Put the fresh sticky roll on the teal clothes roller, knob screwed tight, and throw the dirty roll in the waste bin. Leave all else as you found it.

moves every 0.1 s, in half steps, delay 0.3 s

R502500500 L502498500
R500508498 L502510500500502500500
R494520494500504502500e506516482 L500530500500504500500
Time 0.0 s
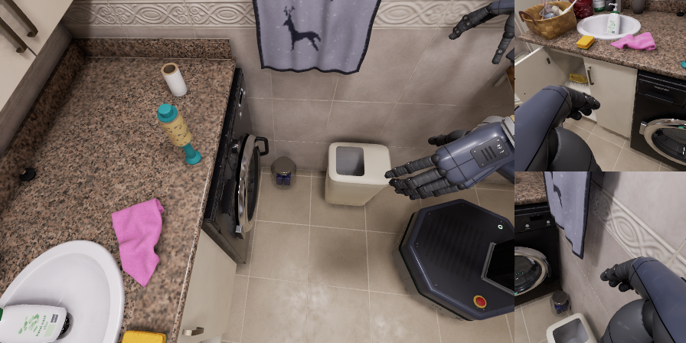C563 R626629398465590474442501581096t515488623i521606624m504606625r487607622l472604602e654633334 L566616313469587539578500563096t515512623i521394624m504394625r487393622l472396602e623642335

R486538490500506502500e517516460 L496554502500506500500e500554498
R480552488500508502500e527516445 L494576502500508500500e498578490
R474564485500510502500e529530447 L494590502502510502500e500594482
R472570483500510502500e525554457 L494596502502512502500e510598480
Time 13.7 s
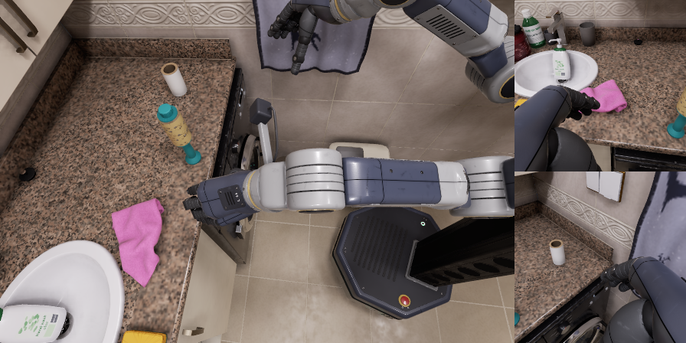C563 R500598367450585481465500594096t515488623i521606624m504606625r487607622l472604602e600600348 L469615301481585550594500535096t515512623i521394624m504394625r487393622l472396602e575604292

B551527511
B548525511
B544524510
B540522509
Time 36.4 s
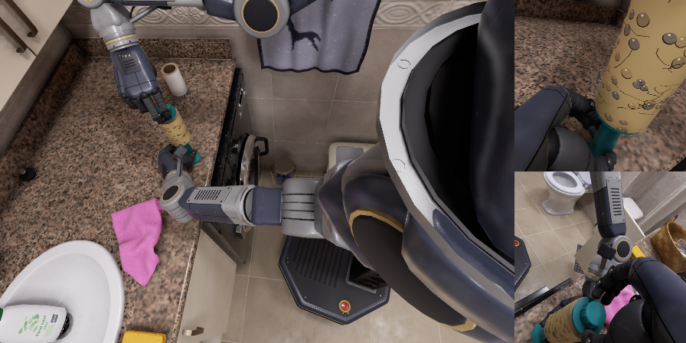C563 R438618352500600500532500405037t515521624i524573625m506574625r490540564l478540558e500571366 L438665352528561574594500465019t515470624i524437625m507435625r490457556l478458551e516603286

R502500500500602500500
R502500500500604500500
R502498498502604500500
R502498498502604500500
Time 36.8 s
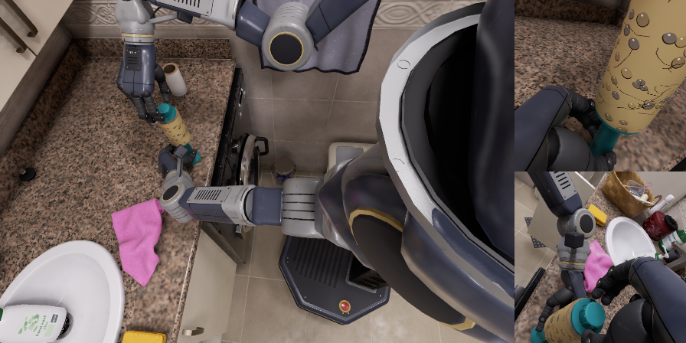C563 R438618352500600500461500408037t515521624i524573625m506574625r490540566l479539560e517591359 L438665352528561574594500465019t515470624i524437625m507435625r490457556l478458551e516603286

R502498498500604500500
R500500498500604500500e539514463
R500500498502604500500
R500500498502604500500
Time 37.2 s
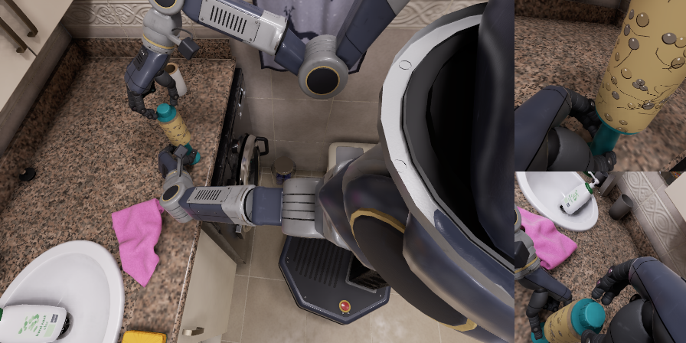C563 R438618352501600500411501454037t515521624i524573625m506574625r490540566l479539560e528598353 L438665352528561574594500465019t515470624i524437625m507435625r490457556l478458551e516603286

R500498498502604500500
R500498498502604500500
R500498498502604500500
R500500498500604498500 Lt500472489m499513496
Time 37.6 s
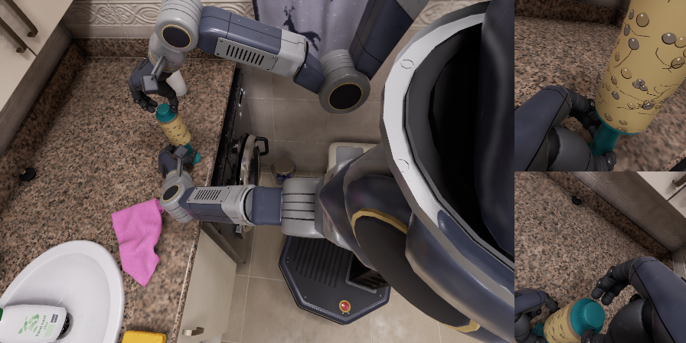C563 R438618353500600499409501540037t515521624i524573625m506574625r490540566l479539560e533599344 L438665352528561574594500465019t515470624i524437625m507435625r490457556l478458551e516603286

R502498498500604498500
R502498500502604498500
R502498500502600498500
R502498500500594500500
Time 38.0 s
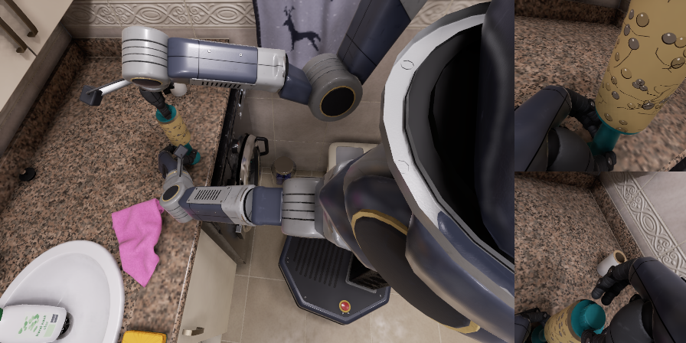C563 R438618352500600499464501593037t515521624i524573625m506574625r490540566l479539560e521589335 L438665352528561574594500465019t515470624i524437625m507435625r490457556l478458551e516603286

R502496502500578500500
R502496502500542500500
R504498500500512500500
R504500500
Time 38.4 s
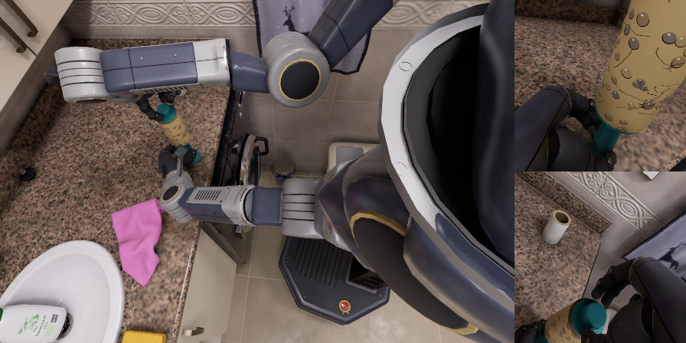C563 R438618352500600500536500593037t515521624i524573625m506574625r490540566l479539560e505570334 L438665352528561574594500465019t515470624i524437625m507435625r490457556l478458551e516603286

hold
hold
R502500500t500505500i500495500m500494500
R502502500t500511500i500489500m500488500
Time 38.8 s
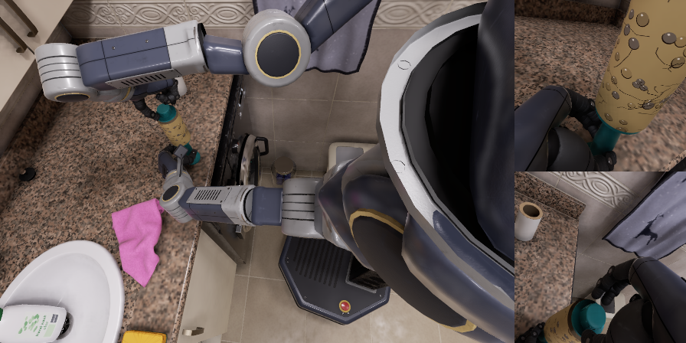C563 R438617352500600500546500589037t515521624i524573625m506574625r490540566l479539560e503568334 L438665352528561574594500465019t515470624i524437625m507435625r490457556l478458551e516603286

R502504500i500489500m500488500
R502504500t500502500i500499500m500499500
Rt501509497i499500499m500498498r500500498l500501498
Rt502517495i499497498m499495496r500500497l501500497
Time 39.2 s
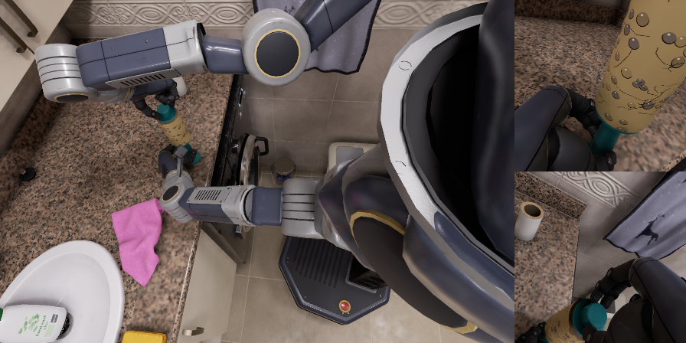C563 R438618352500600500546500589024t515527625i524565625m506566626r490540566l479539560e503568334 L438665352528561574594500465019t515470624i524437625m507435625r490457556l478458551e516603286

Rt502518495i499493498m499492497l501500497
R504502502500494500500t501517495i499491498m500490497r500500497l501501497
R504500502500466500500r500500497l501500497
R504500500500434500500l500500498
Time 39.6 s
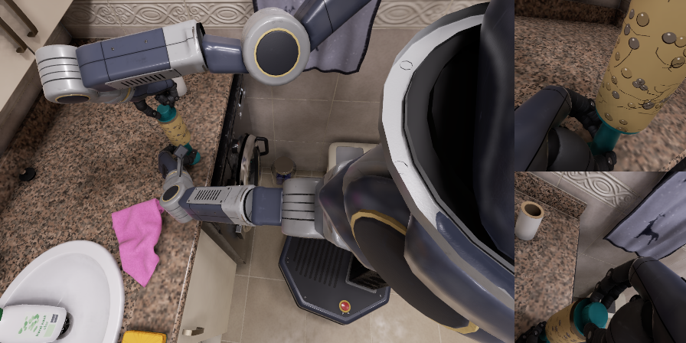C563 R438618352500600500546500589023t515529624i524566625m506567625r490540563l479539557e503567334 L438665352528561574594500465019t515470624i524437625m507435625r490457556l478458551e516603286

R504502500500414500500t501517495r500500497l500500498e574586490
R504502502500402500500
R504502502500396500500r500501497l500501498
R504502502500394500500
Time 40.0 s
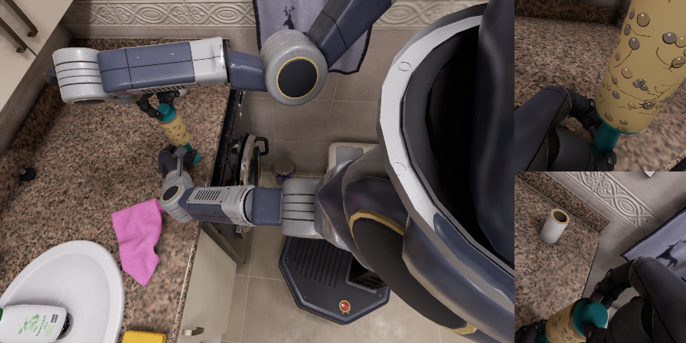C563 R438618352500600500506500600022t516529624i524565625m506567625r490540560l479540554e514581332 L438665352528561574594500465019t515470624i524437625m507435625r490457556l478458551e516603286

R502502504500394500500
R502502504500394502500t500518495r499501499l500501499
R502502504500394502500
R502502504500394500500
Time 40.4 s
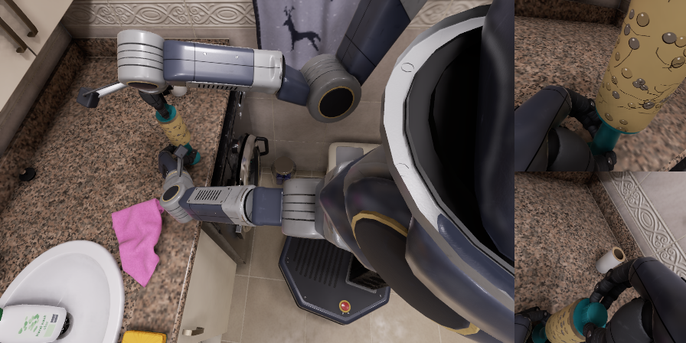C563 R438618352501600499433501575022t516529624i524565625m506566625r490541557l479540552e529596339 L438665352528561574594500465019t516470624i524437625m507435625r490457556l478458551e516603286

R502502504500394500500t499518494i499493498r500501499l500501499
R502502502500394502500
R502502502500394502500
R500502504498394502500e449474529
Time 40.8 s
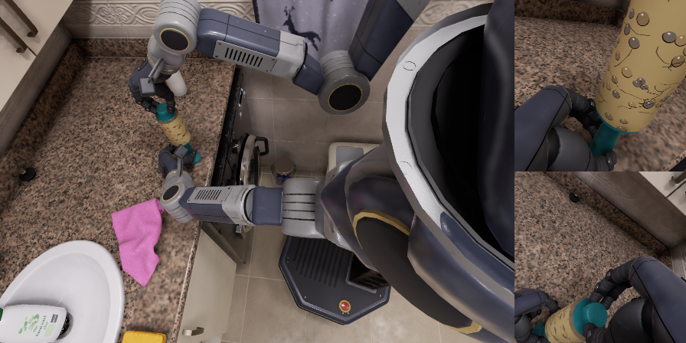C563 R438618352501600500401501515022t516528624i524565625m506566625r490542557l478541552e533600346 L438665352528562574594500465019t516470624i524437625m507435625r490457556l478458551e516603286

R500502504498394500500
R500502502500394500500
R500502502500394500500
R500502502498394500500
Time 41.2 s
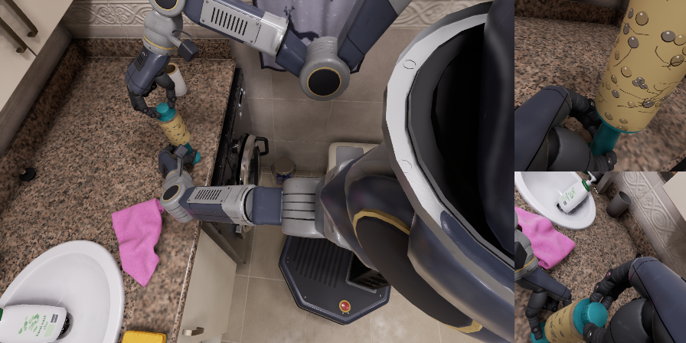C563 R438618353501600500426501432022t516529624i524565625m506566625r490542556l478542551e523595355 L438665352527562574594500465019t516470624i524437625m507435625r490457556l478458551e516603286

R500502502498400500500
R500502502500410500500
R502502500500420500500
R504502500500450500500
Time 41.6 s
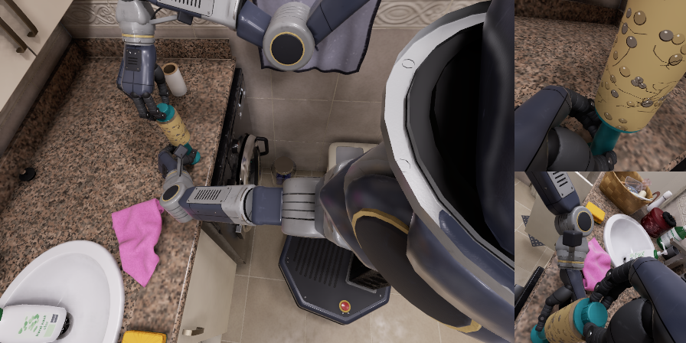C563 R438618353500600500486500401022t516529624i524565625m506566625r490542556l478542551e511585362 L438665352527562574594500465019t516470624i524437625m507435625r490457556l478458551e516603286

R504502502500482500500
R502502502500496500500
hold
Rt498517495r500501500
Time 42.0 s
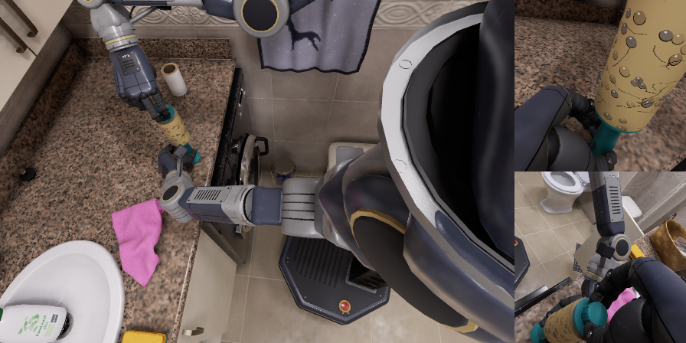C563 R438618352500600500533500406022t516529624i524565625m506566625r490542556l478542551e499570366 L438665352528561574594500465019t516470624i524437625m507435625r490457556l478458551e516603286

Rt498514496i499494498m500493497
Rt499505499i500498499m500497499
Rt501499500i500501500m500501500r500499500
Rt501498500i500502500m500502500
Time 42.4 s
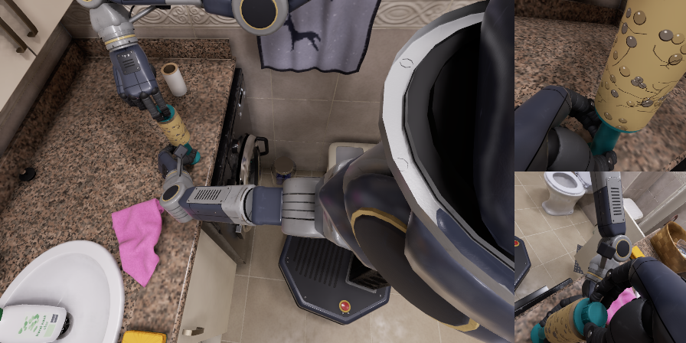C563 R437618353500600500533500406022t515529624i524565625m506567625r490543556l478542551e499569366 L438665352527561574594500465019t516470624i524437625m507435625r490457556l478458551e516603286

Rt500497500i500503500m500503500
R504500500t500496500i500504500m500504500
Rt499495500i500505500m500504500r500499502l500499501
Rt499495500i499505500r500499506l501498505
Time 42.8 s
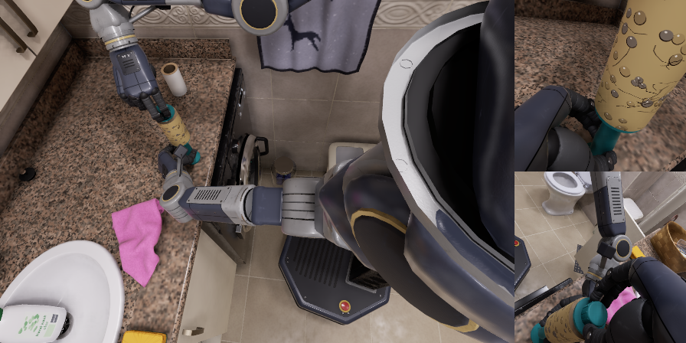C563 R437618353500600500533500406027t516527624i524568625m507569625r490542556l478542551e499569366 L438665352528561574594500465019t516470624i524437625m507435625r490457556l478458551e516603286

Ri499502500r500500505l500498504
Rr500499504l501498506
Rr500500502
Rr500500502l501499504
